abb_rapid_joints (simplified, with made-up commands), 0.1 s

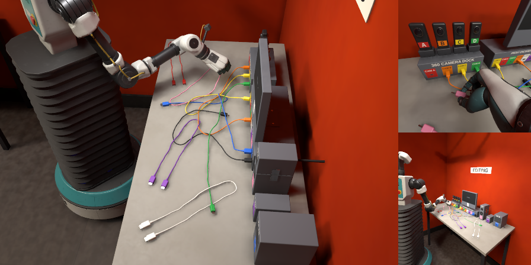R joints 15 11 87 -20 -63 90, 566 -374 54, 54 16 -83, 28 -96 0, 3, tips 16 34 124, 16 60 125, 7 44 70, -10 40 61, -21 39 56. Torso joints 366. Base. Camera -367 -1385 1089, 42 54 -73, 79 -61 0
MoveAbsJ [15.2,10.8,87.3,-19.7,-62.5,89.9], v10, fine, tool0;
g_MoveTo 2.8;
Set_thumb [15.6,33.8,123.9];
Set_index [15.9,59.6,125.2];
Set_middle [6.8,43.6,69.5];
Set_ring [-9.7,40.2,61.4];
Set_little [-20.6,39.2,55.8];
Set_torso [366.2];
Set_base [0.0,0.0,0.0];

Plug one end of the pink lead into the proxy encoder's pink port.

MoveAbsJ [10.4,17.5,92.8,-17.4,-67.6,97.2], v400, fine, tool0;
g_MoveTo 0.0;
Set_thumb [15.9,40.0,122.1];
Set_index [16.8,53.6,123.3];
Set_middle [6.8,43.6,66.6];
Set_ring [-9.7,40.2,58.4];
Set_little [-20.4,39.7,54.5];
Set_base [0.1,-0.1,0.0];
